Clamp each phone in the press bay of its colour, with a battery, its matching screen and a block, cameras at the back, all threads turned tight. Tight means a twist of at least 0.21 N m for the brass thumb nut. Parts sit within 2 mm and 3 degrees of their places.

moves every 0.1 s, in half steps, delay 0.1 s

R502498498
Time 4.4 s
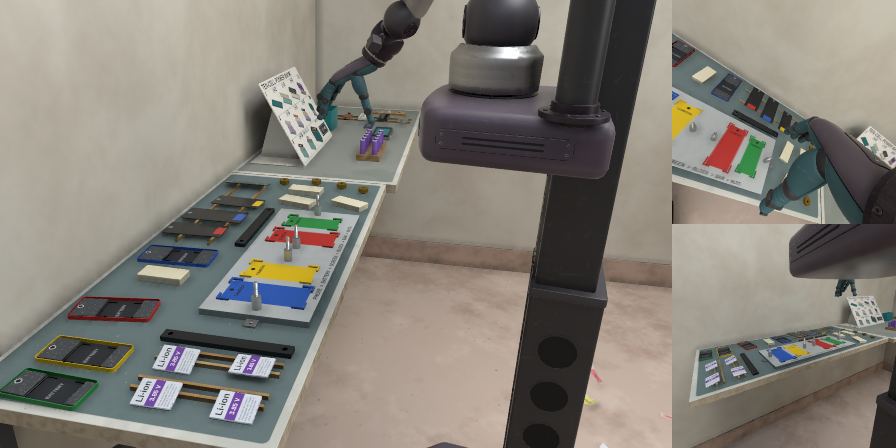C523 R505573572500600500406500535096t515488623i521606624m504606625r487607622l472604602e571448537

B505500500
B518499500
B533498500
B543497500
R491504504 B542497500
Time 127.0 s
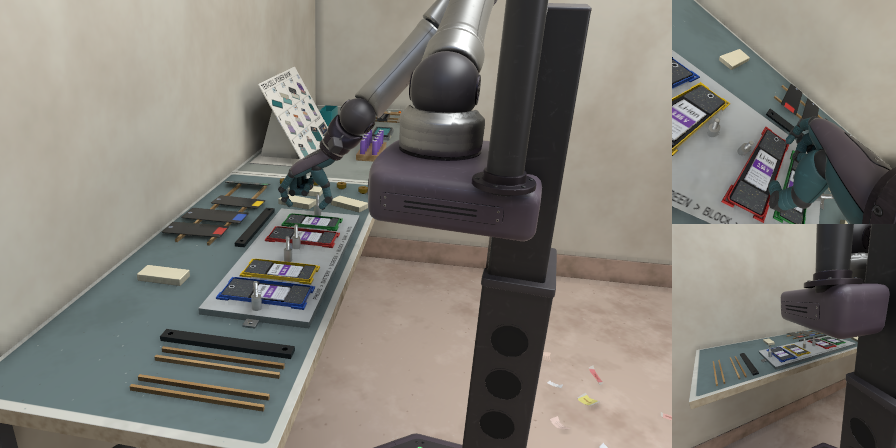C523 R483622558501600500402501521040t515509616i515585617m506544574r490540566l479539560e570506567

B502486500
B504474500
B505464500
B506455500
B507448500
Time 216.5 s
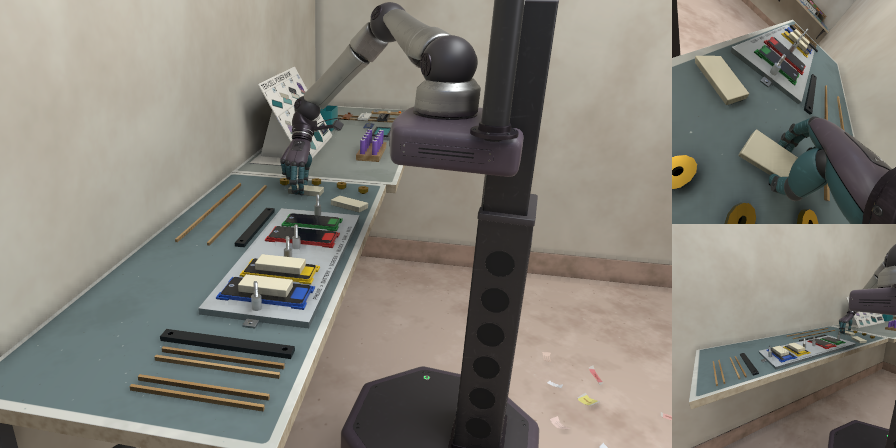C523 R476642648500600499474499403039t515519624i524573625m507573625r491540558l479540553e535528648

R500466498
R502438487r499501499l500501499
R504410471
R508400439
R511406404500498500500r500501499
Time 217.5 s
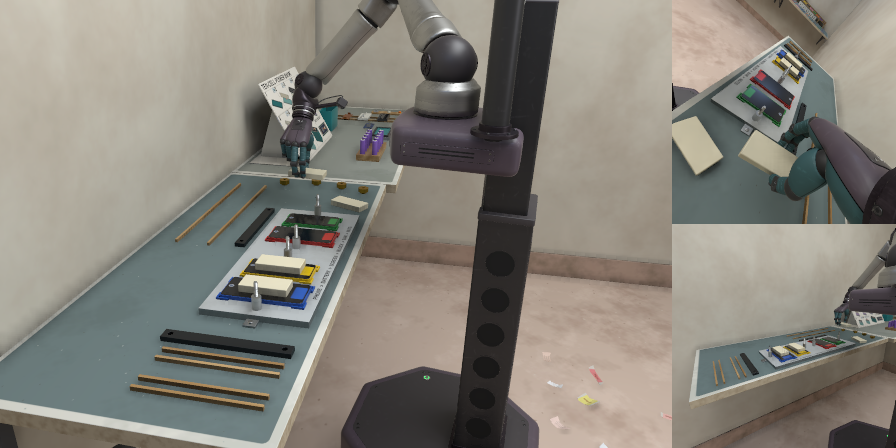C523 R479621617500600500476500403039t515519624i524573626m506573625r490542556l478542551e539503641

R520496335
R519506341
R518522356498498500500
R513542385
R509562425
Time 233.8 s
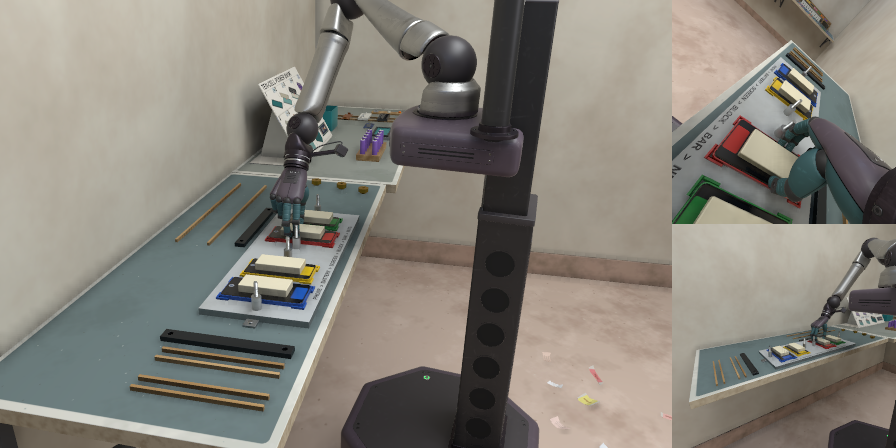C523 R477637560500600500477500403048t515514624i524577626m506577625r490541557l478541551e509513630

hold
R502496500r500500503l500499503
R502480500i500499500r500500502l500500502
R502460500r500500502
R502436500r500500502
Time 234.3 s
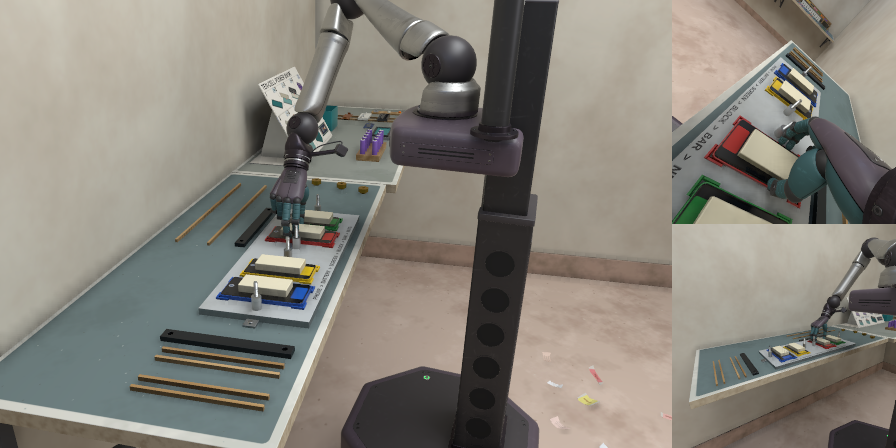C523 R477635560500600500477500403053t514513624i524581626m506580625r490540563l478539557e510511630

R502422500r500500502l500500502
R502428500r500500502
R504446499
hold
R502484502
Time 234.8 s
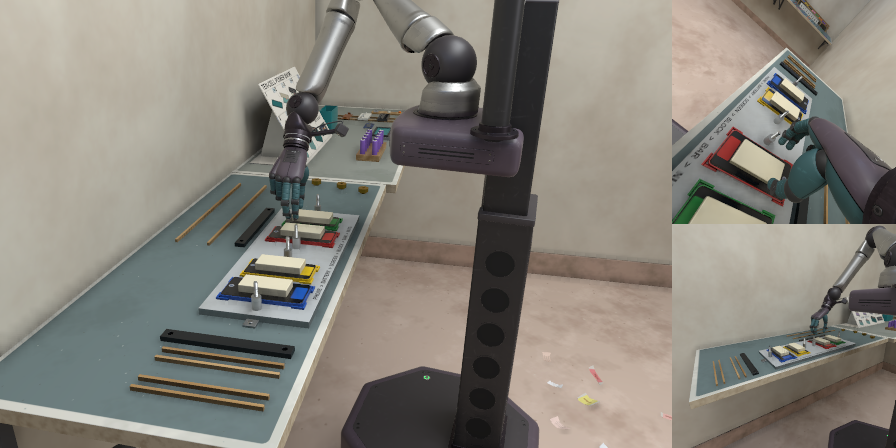C523 R477624560500600500477500403052t514513624i524580626m506580625r490540566l478539560e515501628

R502494500
hold
hold
R498496480t501498500i500502500m500502500
R491494457
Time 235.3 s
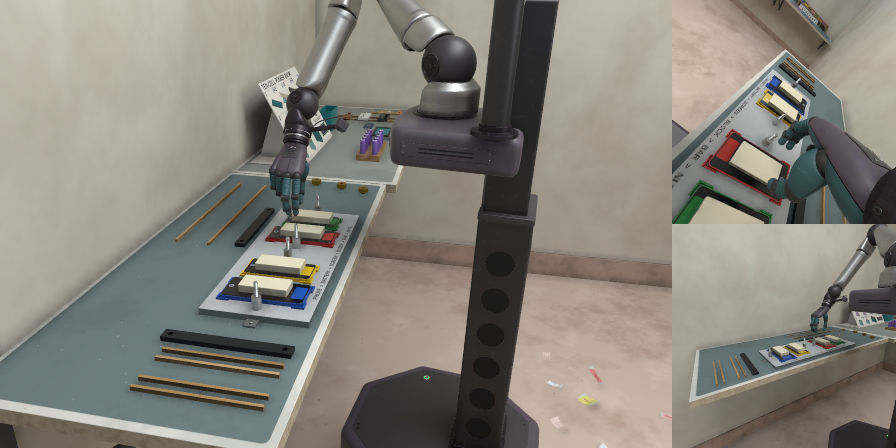C523 R477622560500600500477500403053t515513624i524580626m507581625r490540566l478539560e515499627

R484492420
R477492388500498500500
R473494365
R470496351
R472500351
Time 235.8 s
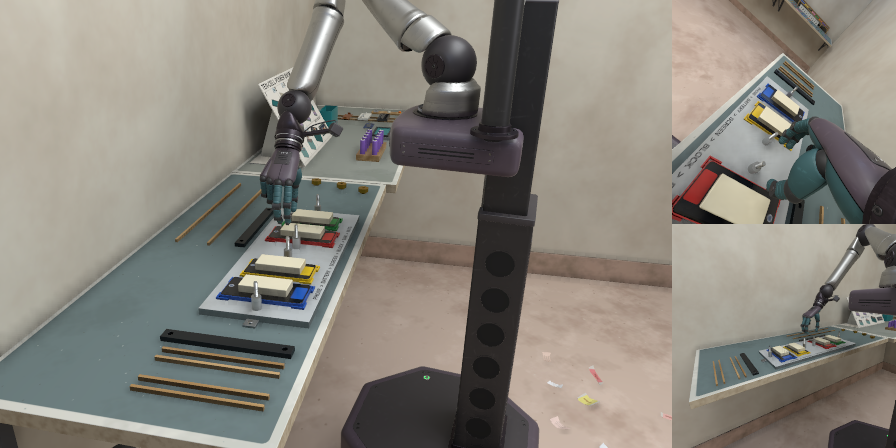C523 R473621539500600500478500403056t515511624i524582626m507582625r490540566l478539560e502499614

R473508358
R481526387
R486544421
R493546456
R498538480
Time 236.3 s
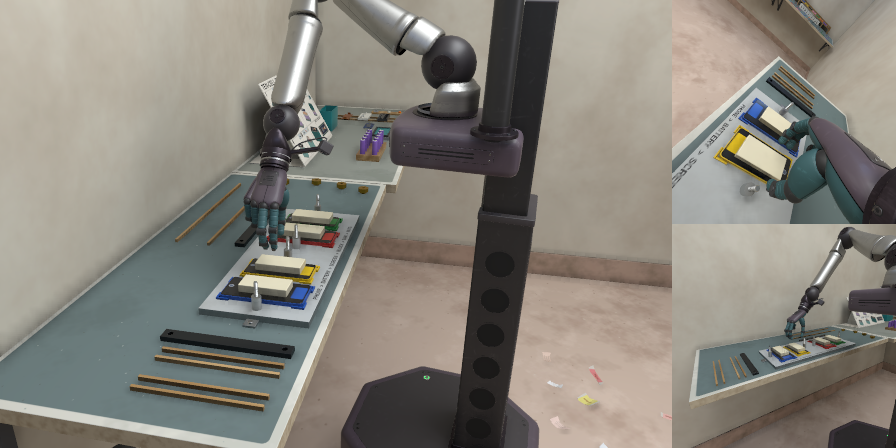C523 R468626518500600500478500403056t515511624i524582626m507582625r490540566l478539560e488504597

R501524494
hold
R502504502
hold
hold
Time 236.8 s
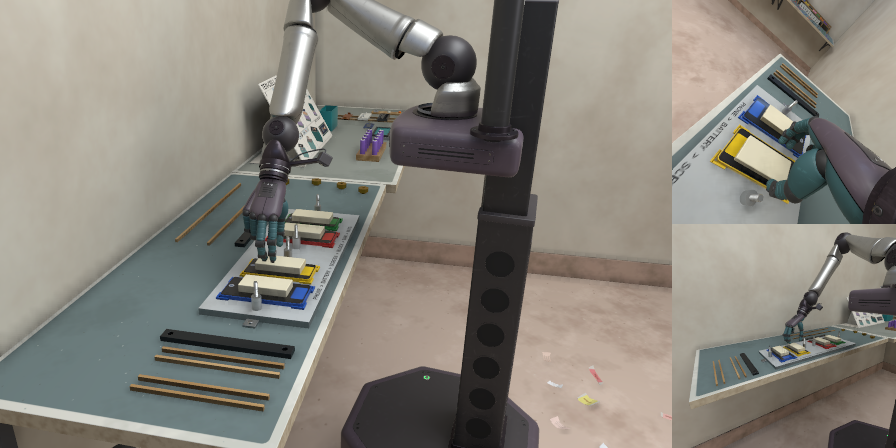C523 R468629517500600500478500403056t515511624i524582626m507582625r490540566l478539560e486508597

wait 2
R500516502
R501532504
R501538504
R500534502
R502522502
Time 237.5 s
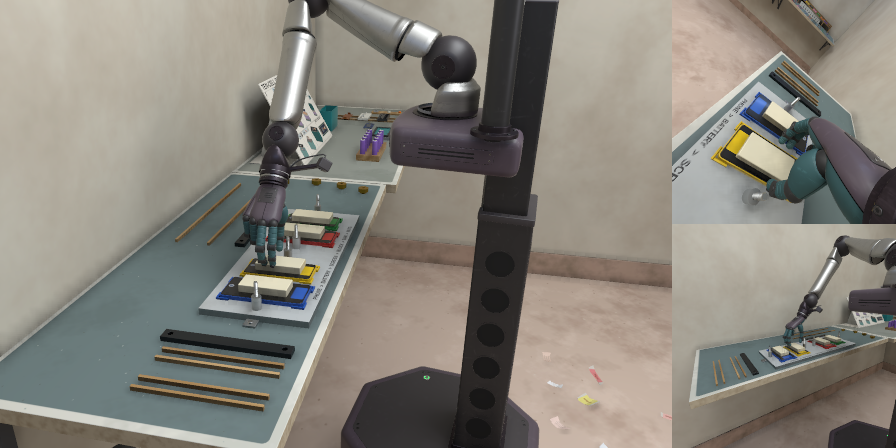C523 R468634518500600500478500403056t515511624i524582626m507582625r490540566l478539560e484513598

R502514502
hold
hold
hold
hold
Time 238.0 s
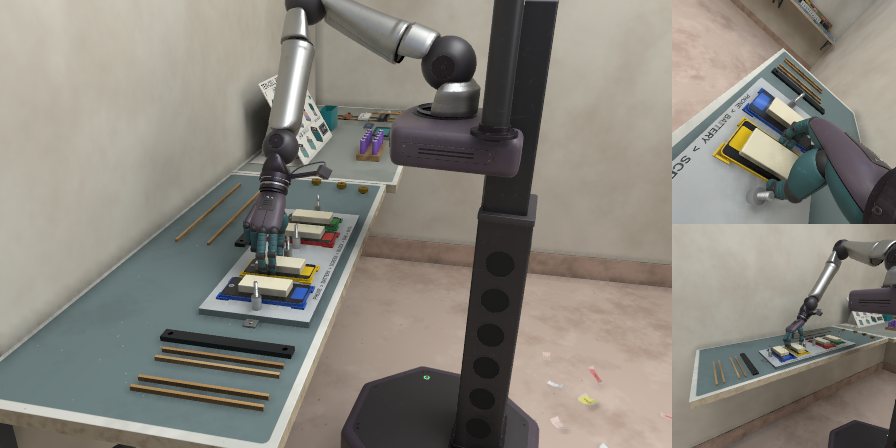C523 R468636518500600500478500403056t515511624i524582626m507582625r490540566l478539560e484515598

Rt500506500i500495500m500495500
hold
Ri500495500m500495500
Rt500504500i500494500m500495500
Rt500504500i500494500m500495500
Ri500493500m500495500
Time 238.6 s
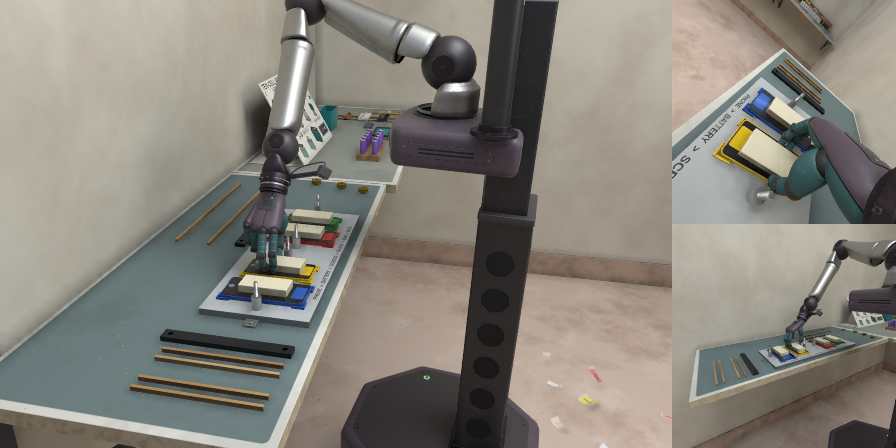C523 R468636518500600500478500403042t515518625i524574626m506575625r490540566l478539560e484515598

Rt500501500i499498500m500499500
Rt500507499i499496499m500498499r500500499l501500499
Rt501513497i499494498m500496498r500500497l501500497
Rt501516497i499492498m500494498
Rr500500497l501500497
Ri499491499m499493499r500500497
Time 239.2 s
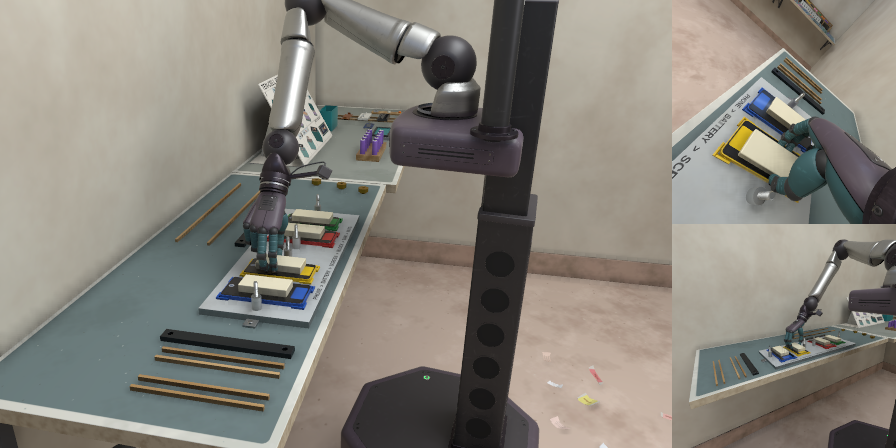C523 R468636518500600500478500403040t515519624i524573626m507573625r490540563l479539557e484515598

Rl501500498
Rr500500497l500500498
hold
Rr500501497l500500498
hold
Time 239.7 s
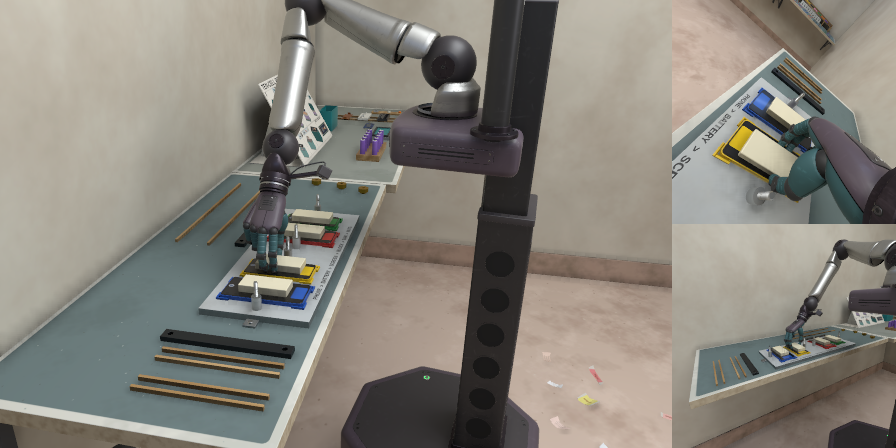C523 R468636518500600500478500403039t515519624i524573626m506573625r490540558l479539553e484515598

R502498500500498500500
R502494498r500501498l500501499
R501492496
R501494494500498502500
R501498494r499502499l500501499
R501502496
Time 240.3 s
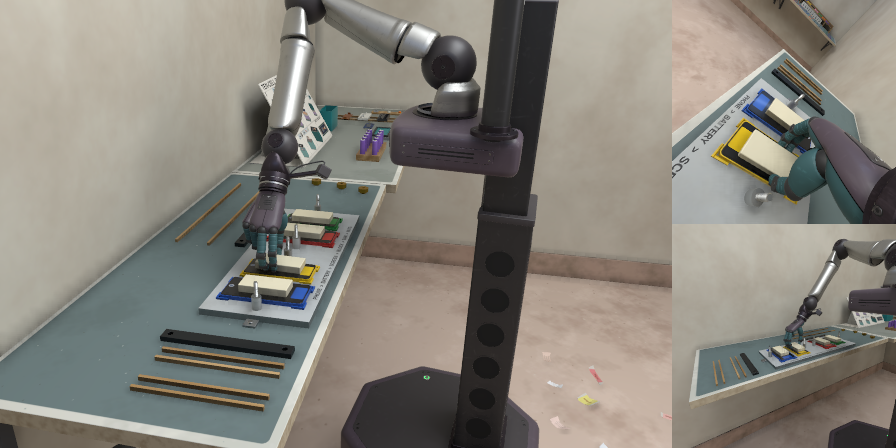C523 R468636517500600500479500402039t515518624i524573626m506573625r490541556l479540552e484514597

R502504500
hold
hold
hold
hold
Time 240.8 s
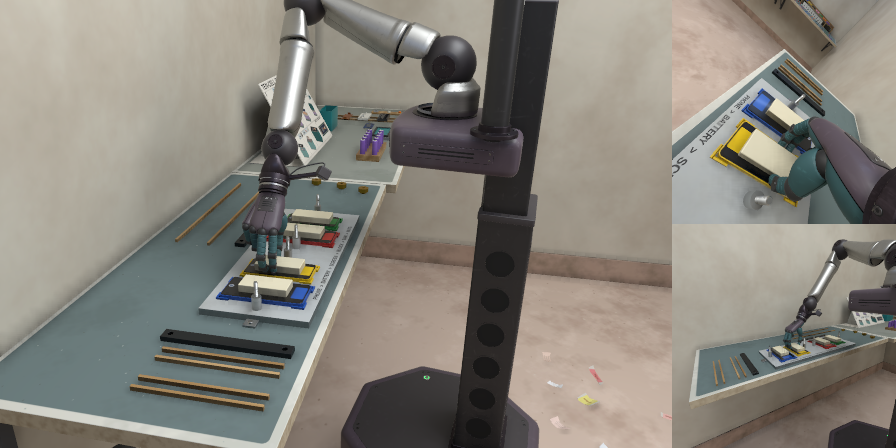C523 R468636517499600500479500402039t515519624i524573626m506573625r490543556l478541551e483515597

hold
R502500502
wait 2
Rt500508499i500496499m500497499
Rt500499500i500499500m500499500
Rt500498500i500502500m500502500
Rt500496500i500504500m500504500
Rt500494500i500509500m500508500r500499502l500499502
Rt500496500m500506500r501497503l501497503
Rt500499500i500504499m500503500r500498506l501499505
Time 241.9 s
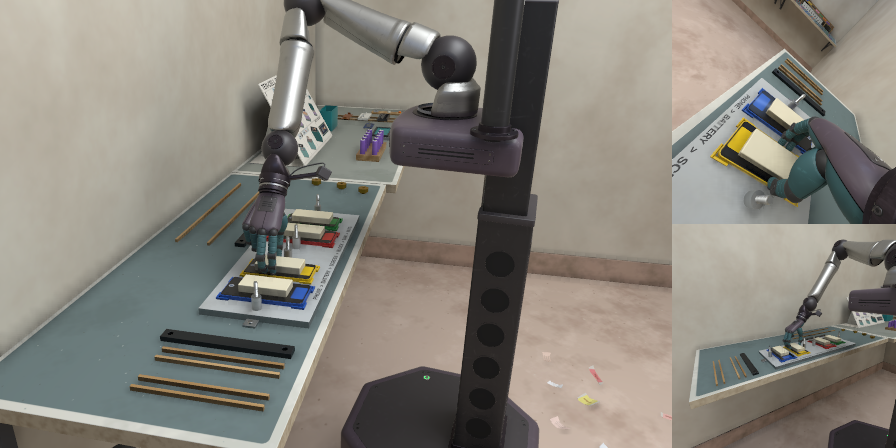C523 R468637517499600500479500402054t515512624i524581626m506580626r490541558l478540553e483515597

Ri500500499r500499504l501500503
R502488502t500501500i500499500l500500502
R502472502i500499500r500500502l500500502
R502448502
R502426502r500500502l500500502
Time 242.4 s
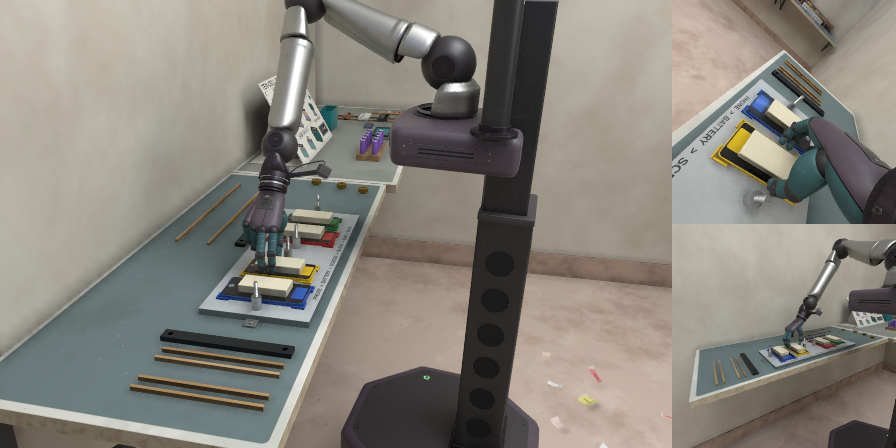C523 R468633517499600500479500402053t515513624i524580625m506581626r490540563l478539557e484512597

R504422501r500500502
R504436501r500500502l501500502
R502458502r500500502
hold
R502488500
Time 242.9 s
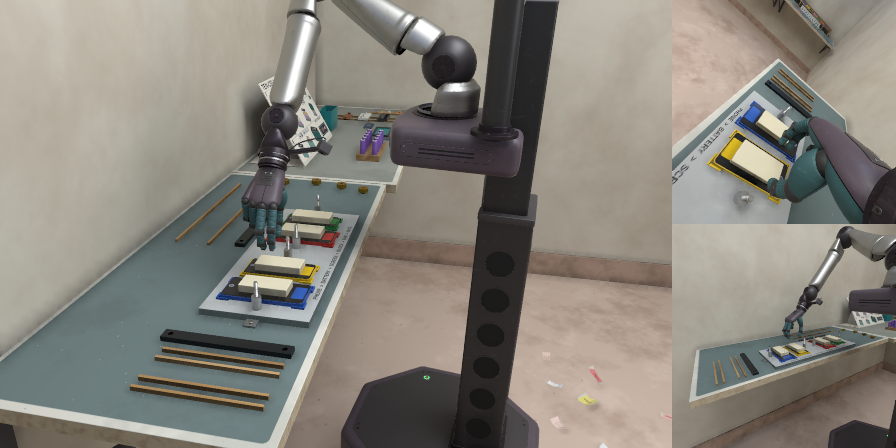C523 R468622517499600500479500402053t515513624i524580625m506581626r490540566l479539560e489501596

hold
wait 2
R502500502
Ri500501500m500499499
Rt500494501i498508501m499489495
Rt500485501i495516501m499471479
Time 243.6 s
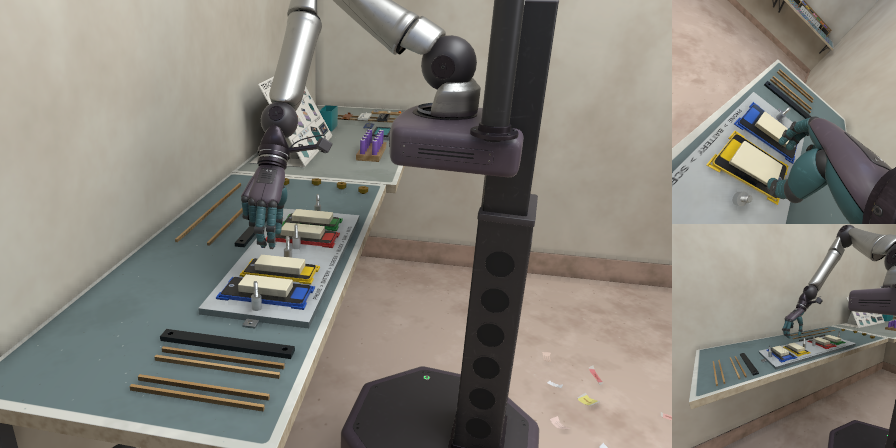C523 R468622517500600500479500402054t515512625i523583626m506577624r490540566l479539560e490501596

R502498502t500479499i494518499m500466461
Rt500482498i494516497m501478458
Rm501492476
hold
Rm500500496
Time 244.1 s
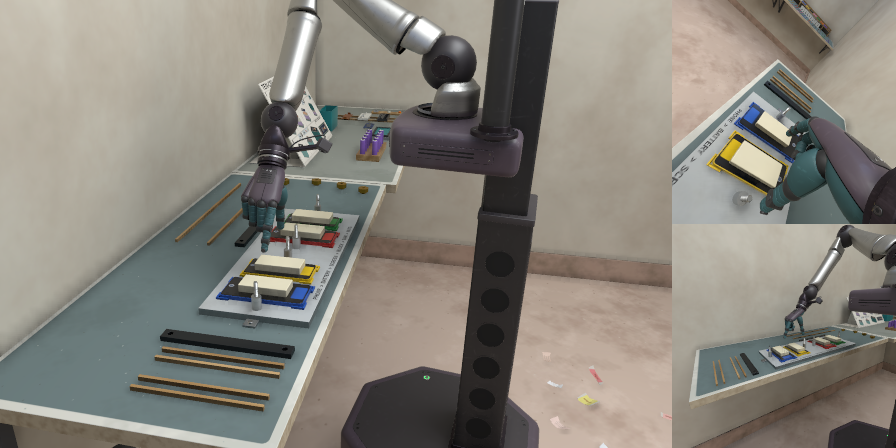C523 R468622517499600500479500402071t515488623i516605624m506543578r490540566l479539560e490501596

hold
hold
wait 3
R498498478t500510501i499490502
R490498453t500516501i499482502
R480498412t500514501i500484501
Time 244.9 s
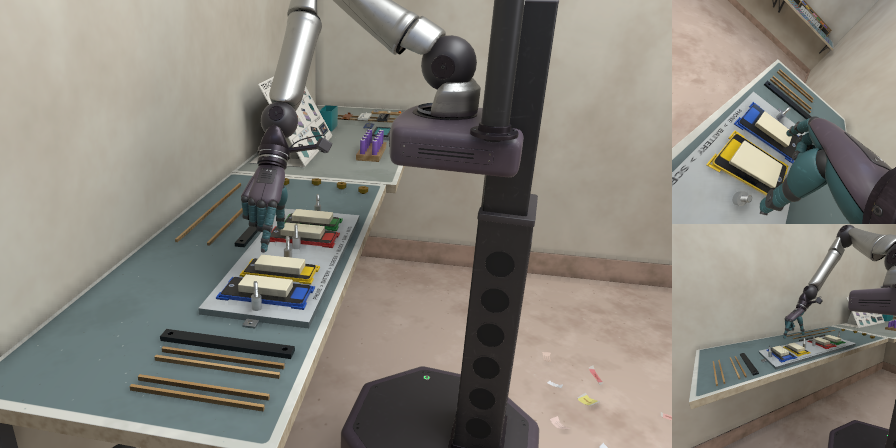C523 R468622515499600500479500402062t515494624i515599625m506544575r490540566l479539560e489501593

R474498381502500500500t500511500i500489500
R469498355t500512500i500489500e473494344
R466500344504500499500t500512500i500488500e483496326
R465502338t500511500i500488500e492504322
R465506336502500500500t500509500i500495500
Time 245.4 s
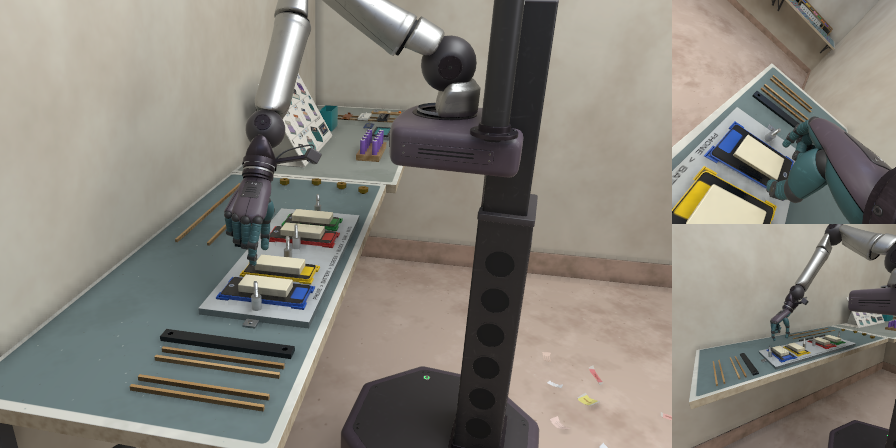C523 R462622491501600501479502402031t515515625i515577626m506543575r490540566l479539560e484500565

R465516336t500508500i500495500
R468530341502500500500t501506499i501490498m500500499r500500499l500500499
R473548369t500502500i500497500m500501500r500500501l500499500
R482562402t501509498i501491498m500500499r500500499l500500499
R490558443t501519495i502483495m500500497r500500497l500500498
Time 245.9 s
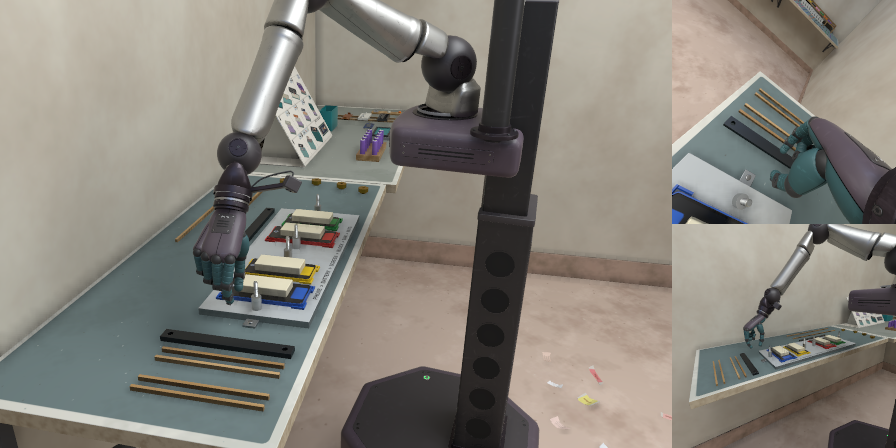C523 R455628461502600503479503402017t515524624i516568625m506544574r490540566l479539559e485509536

R496546472t500498500i500503500m500500501r500500501l500501500
R500528492r500500502l500500501
Ri498512503m500500502r500500502
R502504500
hold
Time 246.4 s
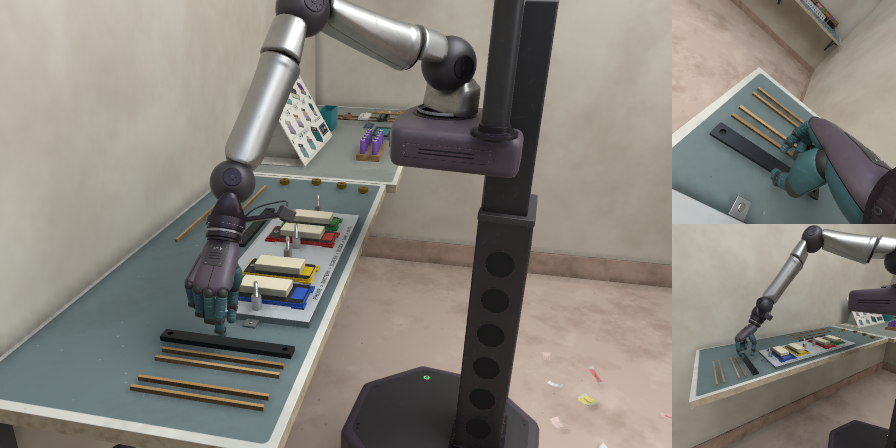C523 R454635456501600503479503402017t515524624i515570625m506544574r490540566l478539559e484516532

hold
R502498502
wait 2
R501516504496502503500
R499532504495502503500
R499540504495502503500
R500536502
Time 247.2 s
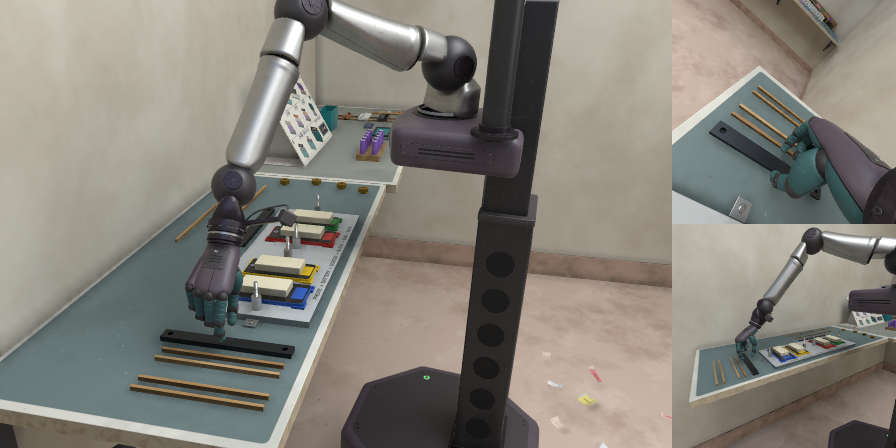C523 R454638456500600501478502402018t515523624i515570625m506543574r490540566l478539559e482520534

R500524500
R502516502
hold
hold
hold
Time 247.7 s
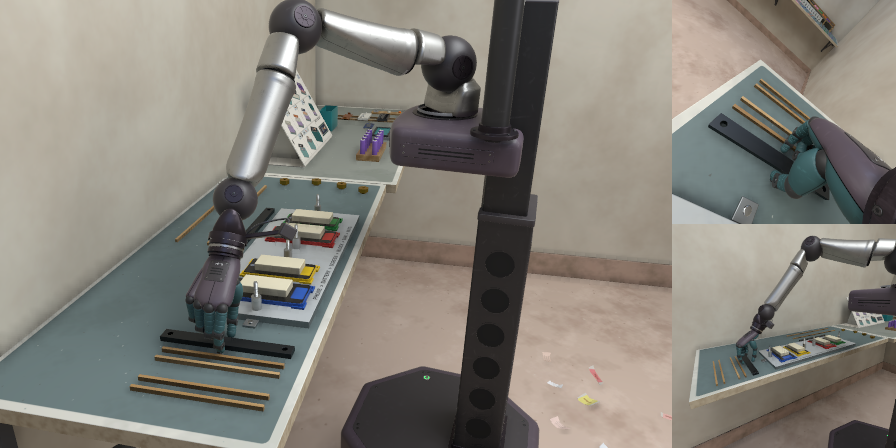C523 R453642456500600500478500402018t515523624i515570625m506543574r490540566l478539559e481523535

Rt500504500i500495500
R504502501500500500500
Rt500504500i500495500
Rt500503501i501493500
Rt500503500
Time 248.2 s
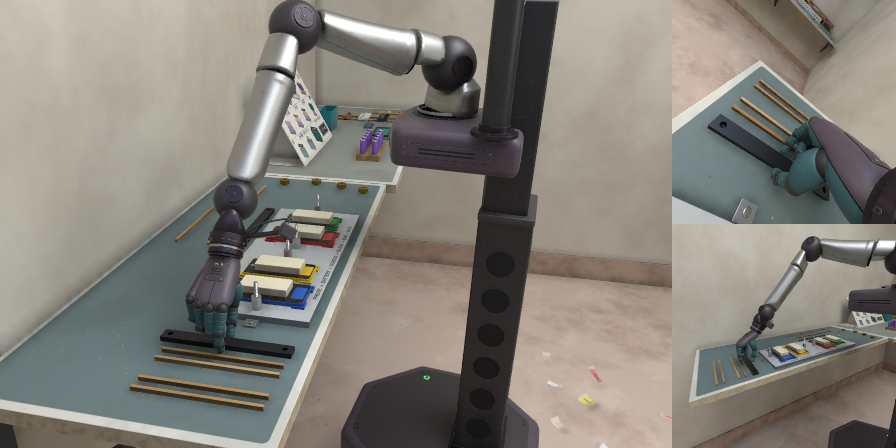C523 R453642455499600500478499402014t515527624i515568626m506543574r490540566l478539559e480523535

Rt500498500i501492499
Ri501490499
Rt500501500i500495499
Rt500507499i501492498m500500499r500500499l501500499
Rt501512497i502488496m500500497r500500497l501500497
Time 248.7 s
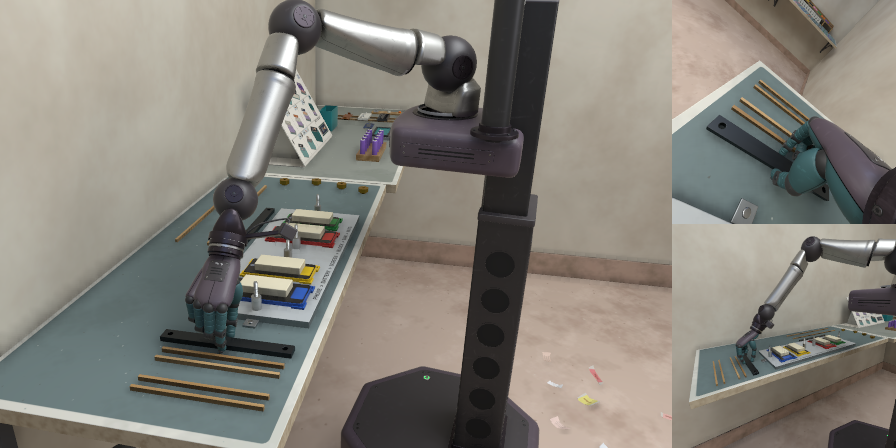C523 R453642455499600499478499402011t515527625i515563626m506543574r490540566l479539559e480523536

Rt501511497i502487496
Rt501511497m500500497r500500497l501500497
Rm500500497r500500497
Rm500500497r500500497l500500498
Rm500500497r500500497l500500498
hold
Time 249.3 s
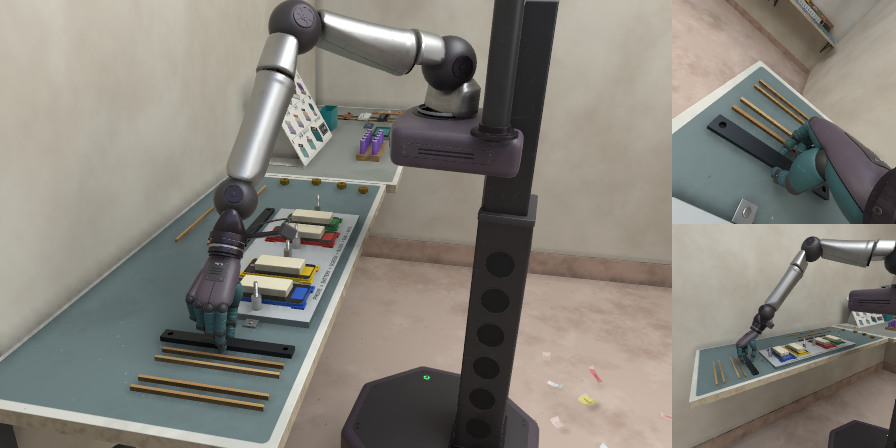C523 R453642455499600499478499402010t515529624i515563626m506544568r490540560l479539554e480523536

Rm500500497r500501497l500501498
hold
R503500504t500510498m500500497l500501498
R503494504m500500497r499501498
R503472504500502500500
R505446505500506500500
